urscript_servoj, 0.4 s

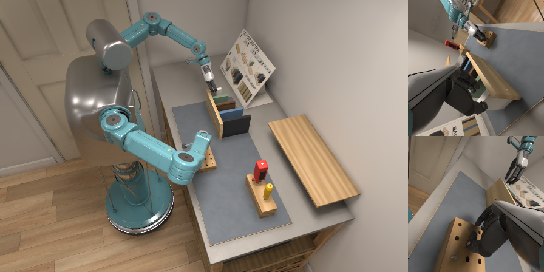R joints 96 52 -122 113 83 -21 -11, 416 -145 55, 2 4 -100, 34 94 5, 8, tips 18 30 106, 18 64 108, 6 44 74. L joints 105 44 -113 90 121 -38 -66, 556 162 161, 31 1 -95, -1 100 1, 36, tips 15 -22 124, 21 -72 125, 4 -73 125. Torso joints 326. Base. Camera 198 -1000 1219, 16 61 -78, 97 -26 0
servoj([1.6677, 0.9064, -2.1230, 1.9757, 1.4563, -0.3721, -0.1977]) # right
rq_move(233) # right
set_thumb([0.018, 0.030, 0.106]) # right
set_index([0.018, 0.064, 0.108]) # right
set_middle([0.006, 0.044, 0.074]) # right
servoj([1.8326, 0.7617, -1.9698, 1.5664, 2.1061, -0.6593, -1.1573]) # left
rq_move(160) # left
set_thumb([0.015, -0.022, 0.124]) # left
set_index([0.021, -0.072, 0.125]) # left
set_middle([0.004, -0.073, 0.125]) # left
set_torso([0.326])
set_base([0.000, 0.000, 0.0000])

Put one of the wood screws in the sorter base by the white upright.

servoj([1.6581, 0.9002, -2.1238, 1.9705, 1.4414, -0.3663, -0.1873]) # right
set_middle([0.006, 0.044, 0.075]) # right
rq_move(159) # left
set_index([0.021, -0.073, 0.125]) # left
